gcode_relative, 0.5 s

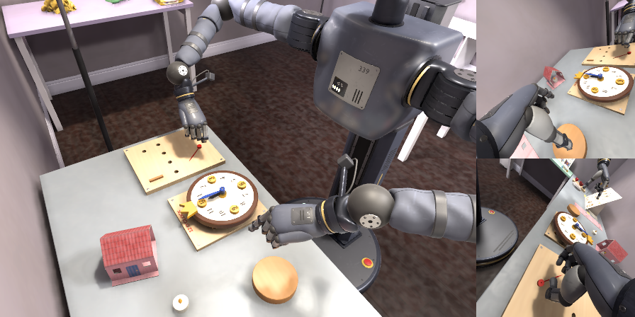R 409 -320 54, 0 0 -100, 13 99 0, 15, tips 18 25 106, 17 68 108, 6 43 74, -10 40 66, -21 39 59. L 486 162 155, -1 -28 -96, -79 60 -16, 65, tips 15 7 124, 15 -102 125, 6 -44 74, -10 -40 66, -22 -39 59. Base. Camera 787 428 726, -43 -60 -68, -82 57 1

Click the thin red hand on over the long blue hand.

T1 G91 G1 X-3.0 Y-12.4 Z-24.1 A0.1 B0.1 C6.7 S15.3
T2 G91 G1 X0.0 Y0.0 Z0.0 A0.0 B0.0 C0.0 S65.5
